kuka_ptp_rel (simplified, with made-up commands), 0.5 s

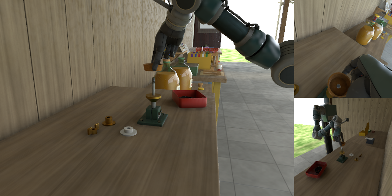R joints 29 23 -21 108 -3 -104 81, 588 -213 183, 26 15 -95, 50 -86 0, 33, tips 15 13 124, 15 77 126, 7 45 62, -10 43 56, -22 42 51. Torso joints 826. Camera 275 410 269, 46 -85 -26, -88 -48 1

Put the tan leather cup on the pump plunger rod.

PTP_REL {A1 -1.19, A2 0.31, A3 0.41, A4 -1.30, A5 -0.39, A6 2.13, A7 0.41}
GRIP(18.0)
